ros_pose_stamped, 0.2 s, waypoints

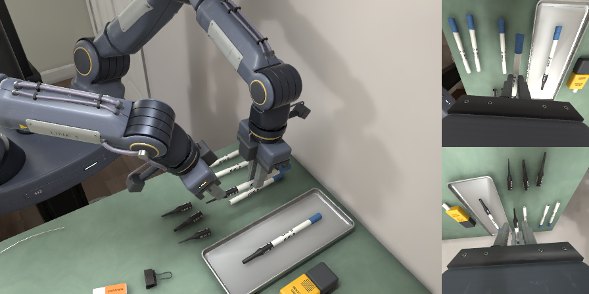R 547 177 131, 8 46 -88, -98 17 0, 28. L 564 272 99, -2 -11 -99, 98 -17 0, 11. Camera 947 -128 728, -56 45 -70, 64 77 -1
right_pose: {position: {x: 0.5473, y: 0.1767, z: 0.1306}, orientation: {x: -0.623, y: 0.744, z: 0.156, w: 0.184}}
right_gripper: {position: 0.0279}
left_pose: {position: {x: 0.5640, y: 0.2719, z: 0.0990}, orientation: {x: 0.764, y: 0.642, z: -0.045, w: 0.035}}
left_gripper: {position: 0.0109}

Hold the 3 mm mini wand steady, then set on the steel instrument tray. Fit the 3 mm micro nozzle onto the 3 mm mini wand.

right_pose: {position: {x: 0.5388, y: 0.1315, z: 0.1467}, orientation: {x: -0.624, y: 0.742, z: 0.157, w: 0.188}}
left_pose: {position: {x: 0.5788, y: 0.2730, z: 0.0942}, orientation: {x: 0.765, y: 0.642, z: -0.038, w: 0.036}}
left_gripper: {position: 0.0000}
